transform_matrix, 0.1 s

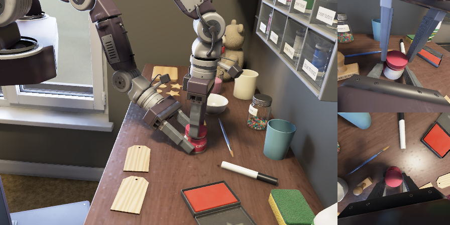R 495 -293 70, 0 0 -100, -59 -81 0, 55. L 494 -292 21, 59 -65 -48, -74 -67 0, 60. Camera 195 -921 461, 29 84 -46, 95 -30 6
right matrix: 0.810 -0.586 -0.003 0.495 -0.586 -0.810 0.000 -0.293 -0.002 0.002 -1.000 0.070; gripper: 0.055
left matrix: 0.318 -0.743 0.588 0.494 -0.356 -0.669 -0.653 -0.292 0.879 -0.002 -0.478 0.021; gripper: 0.060

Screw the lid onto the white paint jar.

right matrix: 0.638 -0.770 -0.004 0.495 -0.770 -0.638 0.001 -0.293 -0.003 0.002 -1.000 0.068; gripper: 0.045
left matrix: 0.318 -0.744 0.588 0.494 -0.353 -0.669 -0.655 -0.292 0.880 0.001 -0.475 0.021; gripper: 0.050
